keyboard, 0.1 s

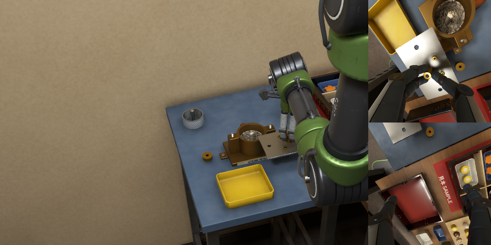R 401 770 1010, 0 100 0, 10 0 100, 126, tips 0 -75 146, 12 74 147, -12 74 147. L 188 853 963, -5 99 -10, 38 11 92, 4, tips 0 11 145, 12 -11 147, -12 -8 146. Base. Camera 965, -7 63 77, 99 11 0

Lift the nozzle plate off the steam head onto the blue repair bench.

L> d6 f18 s5 x4
